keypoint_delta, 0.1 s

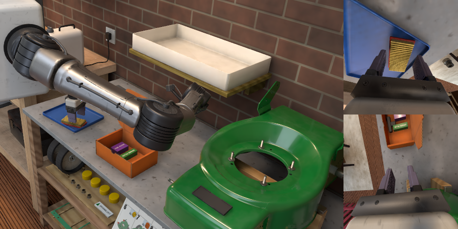R 54 691 1133, -38 86 33, 66 0 75, 32. L -373 910 1528, 0 100 0, -32 0 -95, 65. Base. Camera 960, 4 49 87, 100 -8 0

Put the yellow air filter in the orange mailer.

R500500500 L501522500499500499500500499 B500500500
